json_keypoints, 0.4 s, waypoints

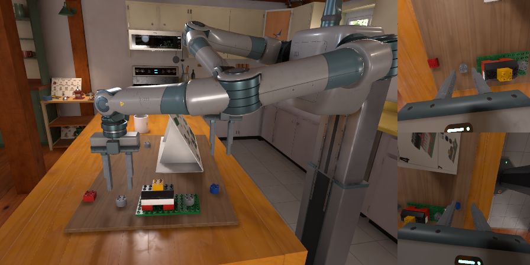R 463 71 1099, 2 6 -100, -99 11 -1, 46. L 802 148 1040, 0 0 -100, -100 9 1, 48. Base. Camera 703 809 1430, -20 -93 -32, -98 20 3
{"right": {"points": [461.4, 63.5, 1218.7, 496.3, 67.1, 1099.2, 430.7, 74.1, 1098.5]}, "left": {"points": [802.3, 147.6, 1160.0, 767.7, 151.0, 1040.2, 835.8, 144.7, 1039.9]}, "base": [0.0, 0.0, 0.000]}

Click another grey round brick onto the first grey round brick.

{"right": {"points": [425.5, 38.2, 1200.5, 458.6, 34.9, 1080.6, 393.0, 42.0, 1080.5]}, "left": {"points": [802.9, 147.4, 1155.7, 769.0, 150.8, 1035.6, 837.1, 144.4, 1035.7]}, "base": [-0.1, 0.0, 0.000]}
